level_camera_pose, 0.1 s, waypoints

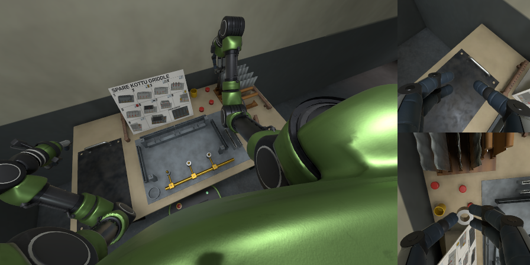R 103 483 671, 0 100 0, 39 0 -92, 15, tips 0 -17 145, 12 16 146, -12 15 146. L -557 514 184, -47 83 31, 48 -5 88, 30, tips 0 24 146, 12 -23 147, -12 -23 147. Base. Camera 770, 0 88 48, 100 0 0
R526621418500600500539500408015t500500500i500500500m500500500 L361629296453583531548495588030t500500500i500500500m500500500 B500500500

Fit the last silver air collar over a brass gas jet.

R524622414500600500540500408001t500508497i500492498m500494498 L361628296453583531548495588030i500500499m500500499
